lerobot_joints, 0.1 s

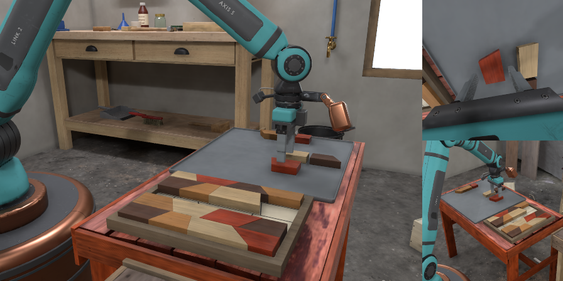R joints -22 27 101 0 51 25, 779 283 612, 0 0 -100, 7 100 0, 67. Camera 939 -603 926, -36 88 -30, 93 38 -1
{"j1.pos": -21.5, "j2.pos": 27.3, "j3.pos": 101.5, "j4.pos": -0.2, "j5.pos": 51.0, "j6.pos": 25.5, "grip.pos": 61}

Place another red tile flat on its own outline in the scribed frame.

{"j1.pos": -21.5, "j2.pos": 28.1, "j3.pos": 102.0, "j4.pos": -0.2, "j5.pos": 49.7, "j6.pos": 25.5, "grip.pos": 61}
